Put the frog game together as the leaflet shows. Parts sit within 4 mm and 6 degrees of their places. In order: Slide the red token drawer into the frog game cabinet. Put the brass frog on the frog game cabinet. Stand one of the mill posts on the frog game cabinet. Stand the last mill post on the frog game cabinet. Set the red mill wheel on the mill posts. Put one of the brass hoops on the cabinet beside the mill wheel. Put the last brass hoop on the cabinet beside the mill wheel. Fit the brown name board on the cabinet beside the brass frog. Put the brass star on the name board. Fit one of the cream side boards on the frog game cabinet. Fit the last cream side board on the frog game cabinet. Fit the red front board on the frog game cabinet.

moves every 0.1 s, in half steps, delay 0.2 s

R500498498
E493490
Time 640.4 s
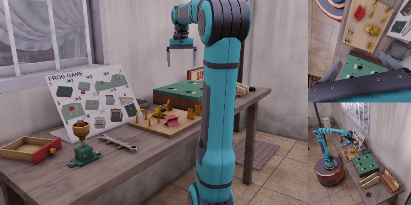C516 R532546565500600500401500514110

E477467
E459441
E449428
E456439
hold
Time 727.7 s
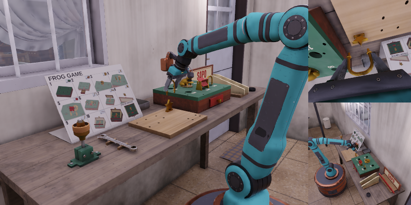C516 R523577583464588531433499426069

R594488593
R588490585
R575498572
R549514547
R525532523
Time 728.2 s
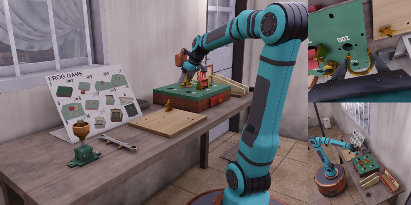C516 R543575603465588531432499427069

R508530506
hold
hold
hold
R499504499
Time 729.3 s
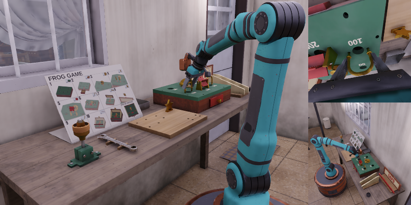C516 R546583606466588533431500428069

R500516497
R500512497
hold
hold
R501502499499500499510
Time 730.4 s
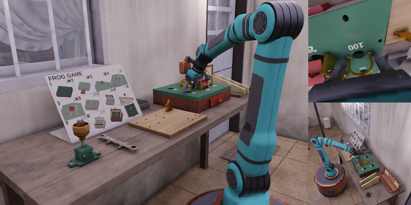C516 R546586606466588532431500428079

R516452482
R525430474
R529422472
R529412484501506501500
R527408502501514501500
R526420547501528501500
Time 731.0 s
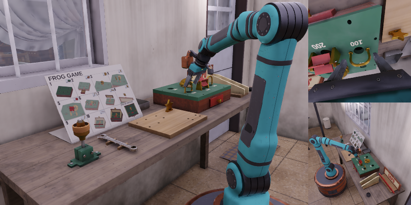C516 R550575602466588532431500428079

R528444589501536501500
R529470623501542501500
R531486635503542500461
R530492635503542500500
R530496635504542500500
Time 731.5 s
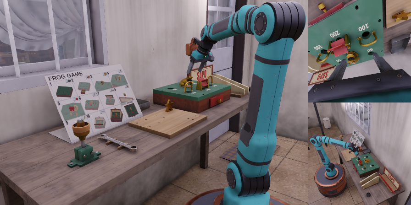C516 R556562617473588540416499446079

R532498634504540500500
R534498635504540500500
R533498634504540500500
R534498636504542501500
R533498636504542501500
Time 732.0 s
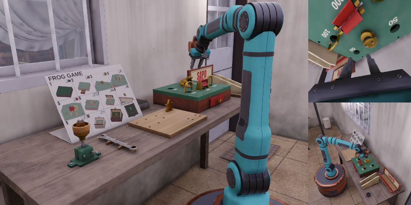C516 R563561647487587547404500474040

R533498636504542501500
R534498634504540498500
R534498634504540498500
R534500631504540498500
R534504630504540500500
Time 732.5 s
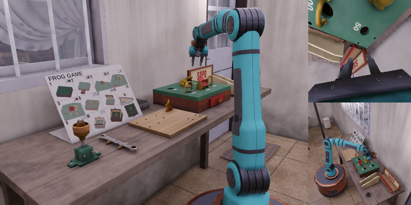C516 R570561677502586551400500505040

R533508625504538499500
R532512618504536499500
R529516610503536497500
R527518605504534499500
R527520603504534499500
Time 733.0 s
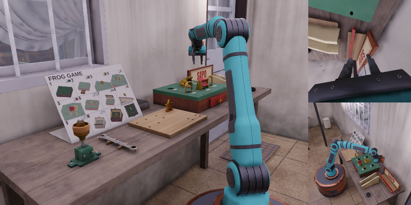C516 R577563705517585549406500533040

R527520604504532498500
R528522603502532499500
R527522600502532499500
R524520586502528499500
R521514571503524498500
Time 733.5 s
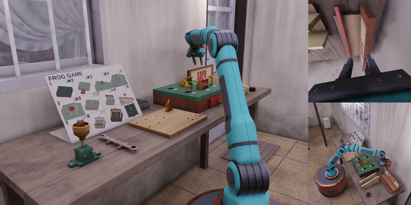C516 R583568729530585544417500556040

R513506543
R507500518502508499500
hold
hold
hold
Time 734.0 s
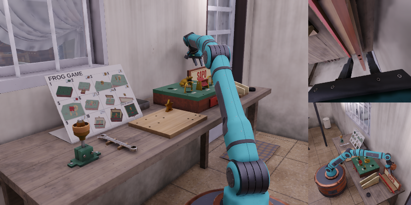C516 R586571741536584541426500567040

hold
hold
R510514508500498500500
R518532517
R524548524
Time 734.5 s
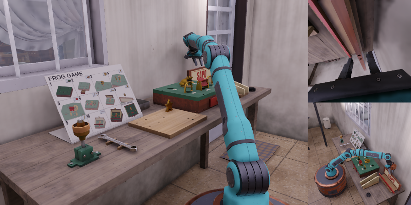C516 R586571741536584541425500567040

R526548523
R522538518
R516528512
R509518508
hold
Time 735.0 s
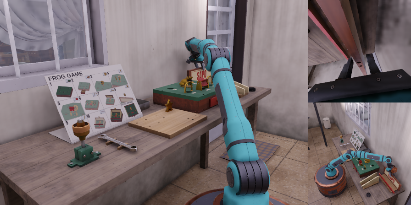C516 R591582746536584541425500566040

hold
hold
R501496499500500500460
R501496499
hold
R502496496
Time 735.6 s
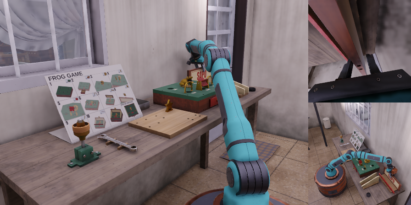C516 R591583746536584541425500566016

hold
hold
hold
hold
hold
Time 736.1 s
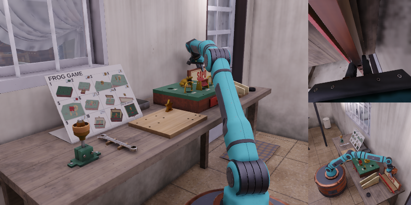C516 R591583746536584541425500566016

hold
hold
R501494499
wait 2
R502494496
hold
R502492496
R500476497
R499458496
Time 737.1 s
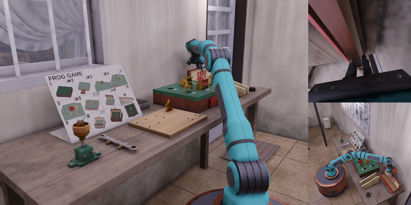C516 R591583746536584541425500566016

R495436488
R485424474
R466420447
R448428420
R435434402
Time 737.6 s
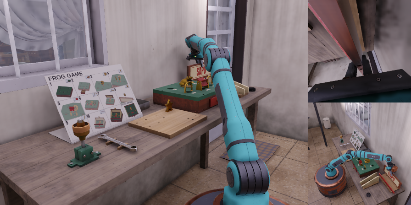C516 R587570741536584541425500566016

R431440395
R429446395500502500500
R429456392
R426468389
R424478388
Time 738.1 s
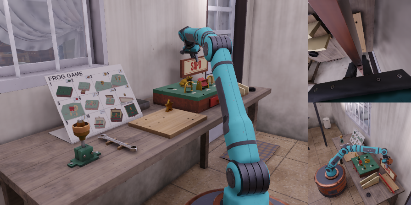C516 R573559721537584541426500567016

R425484387
R424488388500502500500
R425488387
R424486386
R423484386
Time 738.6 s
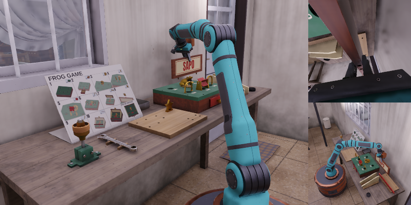C516 R557557697538583541426500568016

R423484386500502503500
R424484388
R427486391
R433486399
R442492412
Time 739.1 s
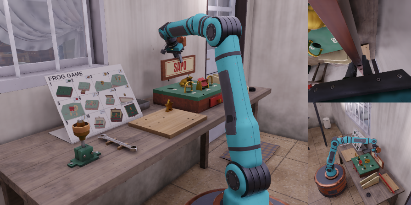C516 R539555673537584540427500568016

R462512442
R483530470
R496528493
hold
hold
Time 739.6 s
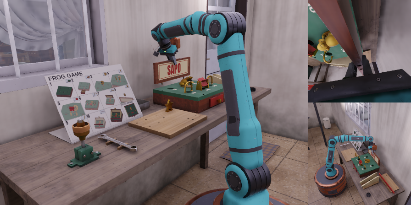C516 R531558661537584540427500568016

R502494496
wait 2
R500502497500502500500
R502510496
R502516496
R502516496
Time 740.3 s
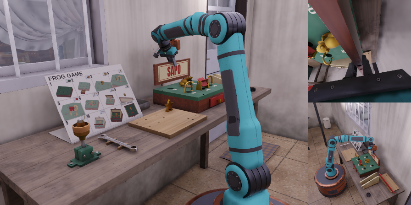C516 R531559661537584540427500569016

R502516496
R500518497
R501512499
hold
R503498497
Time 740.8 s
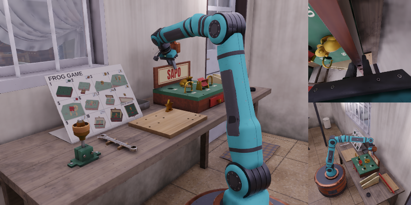C516 R531564661537584540428500569016

hold
hold
R501498499499500499516
hold
hold
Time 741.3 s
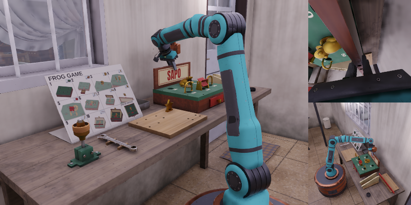C516 R531565661537584540428500569016

hold
hold
hold
hold
hold
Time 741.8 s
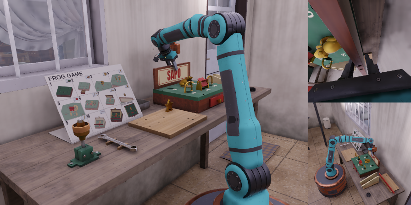C516 R531565661538584539428501569032

R503498497
hold
hold
R501498499
hold
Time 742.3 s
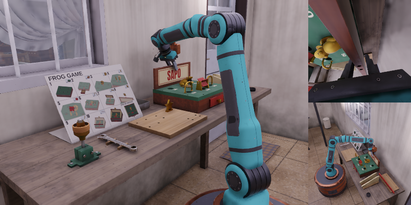C516 R531565661538584539428501569032

hold
R492478488
R484456480
R477436470
R475428465
R477424453
R480426436499500501500
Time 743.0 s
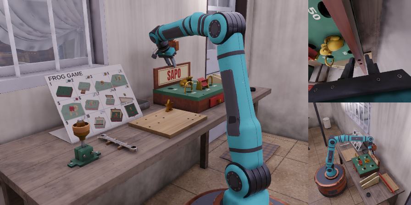C516 R528557657538584539428501569032

R482444409
R483468386499500501503
R482488374499498501500
R482494371
R482498371497498503500
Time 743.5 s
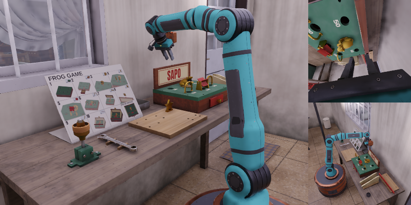C516 R523546637537584539427500569035

R482498372
R482498369497500503500
R482502372
R482518378497500503500
R484538389
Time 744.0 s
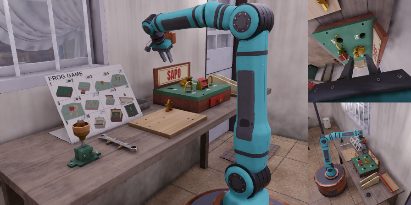C516 R519547610536585539427500568035

R487558403497498503500
R490570419
R490578430
R492582437
R492586440497500503500
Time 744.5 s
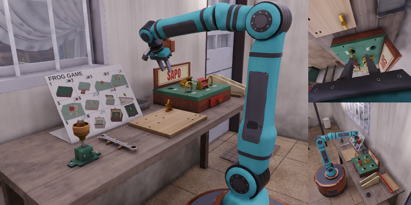C516 R516559589535586538426500567035

R493588442
R493586442
R493584442499498501500
R494572449
R495558459
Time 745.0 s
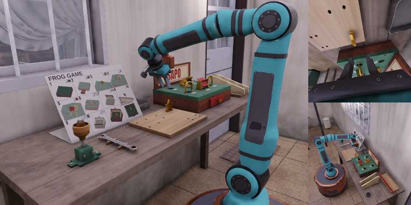C516 R514578577534586537426500567035

R497536476499500501500
R499516487
hold
hold
R507512505
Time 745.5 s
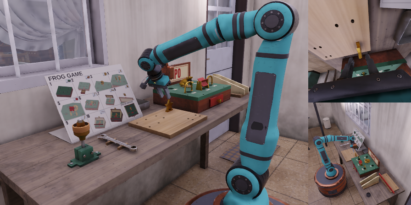C516 R513587572533587537426500567035

R512530511499498501500
R519548518
R523554520
R523548520
R519540515
R515530514
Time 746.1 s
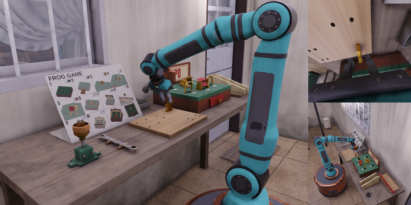C516 R516595575533587536425501566035

R512524511
R508516506
hold
hold
hold
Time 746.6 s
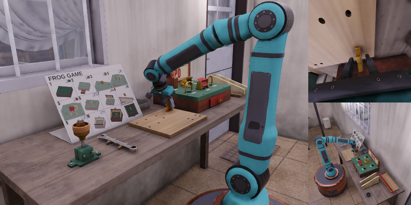C516 R519601578533587536425500566035

R500496497501500502465
hold
hold
hold
hold
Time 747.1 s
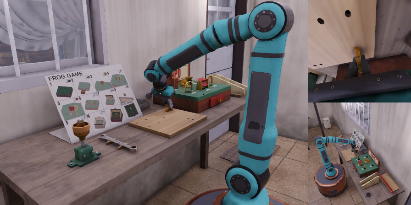C516 R518601578532587537425500566012

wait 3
R502480499
R503460500
R503436503
R504420510
R505404530
R509392550500502500500
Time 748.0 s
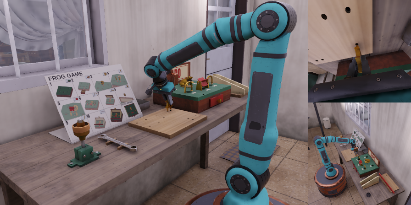C516 R519593578532587537425500566012

R511386565
R513384569
R514386570501502499500
R514388573
R514398581
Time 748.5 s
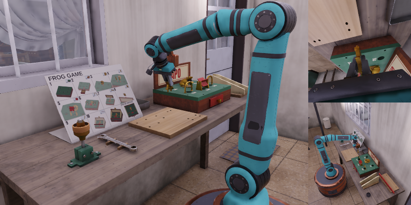C516 R521567593532588536426500567012

R515408591
R517432606501502499500
R520456617
R520470625
R522474627
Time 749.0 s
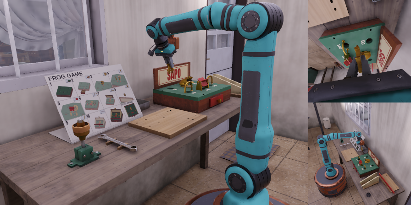C516 R524552613533588535426500568012

R522470627501502501500
R522468627
R522466627
R520466624
R519468614
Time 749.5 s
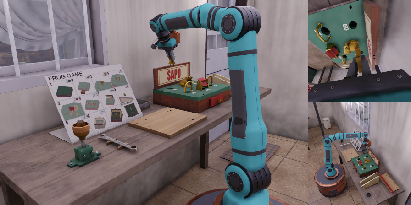C516 R528546641533588535427500569012

R517476597501502499500
R511500561
R508522529
R503524506
hold
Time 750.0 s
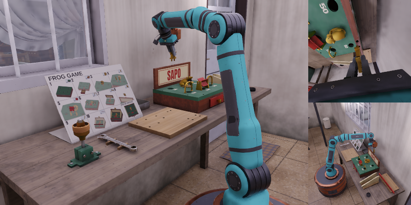C516 R531544660534588535428500569012

R500502497
hold
hold
R502500496499498501500
R502506496497498503500
R502510496
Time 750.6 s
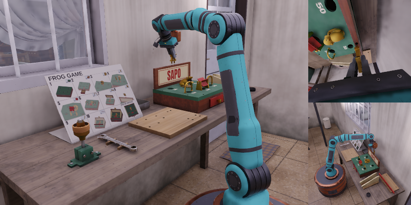C516 R531546660534588535428500569012

R502512496498500504500
R500514497
R502514496
R500518497
R500518497
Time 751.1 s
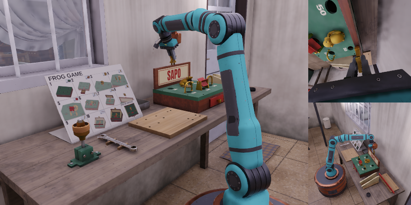C516 R531549660532589534427500569012

R500512497
R502504496
hold
hold
R501502499499500501516
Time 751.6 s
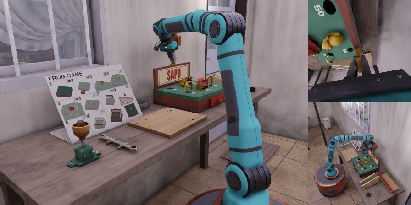C516 R531552660532588534427499569012

hold
hold
R502496496499500501500
hold
hold
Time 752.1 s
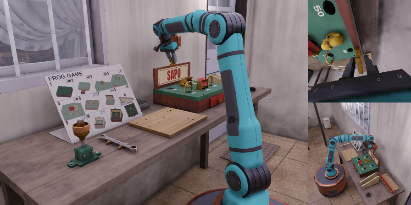C516 R531553660531589534427500568028

hold
hold
R495476491
R486452483
R478430474
